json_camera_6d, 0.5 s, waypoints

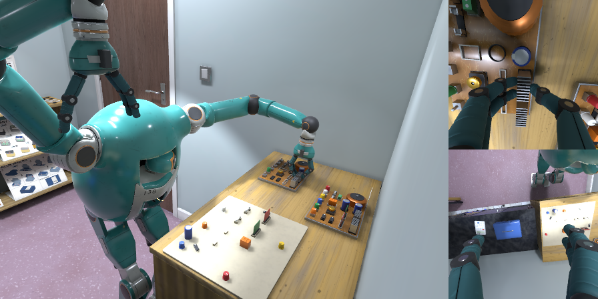R -250 -67 562, -5 92 40, 61 -29 74, 126, tips 0 -75 146, 12 74 147, -12 74 147. L 337 110 1233, -7 91 41, 84 28 -46, 17, tips 0 18 146, 12 -16 147, -12 -17 147. Base. Camera 624, 5 -92 -40
{"right": {"position": [-0.250, -0.067, 0.562], "rotation": [-0.793, -0.280, 0.541, 0.607, -0.288, 0.741], "gripper": 0.126, "thumb": [0.000, -0.075, 0.146], "index": [0.012, 0.074, 0.147], "middle": [-0.012, 0.074, 0.147]}, "left": {"position": [0.337, 0.110, 1.233], "rotation": [0.537, -0.313, 0.784, 0.840, 0.280, -0.464], "gripper": 0.017, "thumb": [0.000, 0.018, 0.146], "index": [0.012, -0.016, 0.147], "middle": [-0.012, -0.017, 0.147]}, "base": [0.000, 0.000, 0.000]}

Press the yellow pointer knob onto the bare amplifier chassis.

{"right": {"position": [-0.250, -0.067, 0.562], "rotation": [-0.793, -0.280, 0.541, 0.607, -0.287, 0.741], "gripper": 0.126, "thumb": [0.000, -0.075, 0.146], "index": [0.012, 0.074, 0.147], "middle": [-0.012, 0.074, 0.147]}, "left": {"position": [0.337, 0.111, 1.233], "rotation": [0.537, -0.313, 0.784, 0.840, 0.281, -0.464], "gripper": 0.027, "thumb": [0.000, 0.023, 0.146], "index": [0.012, -0.022, 0.147], "middle": [-0.012, -0.021, 0.147]}, "base": [0.000, 0.000, 0.000]}
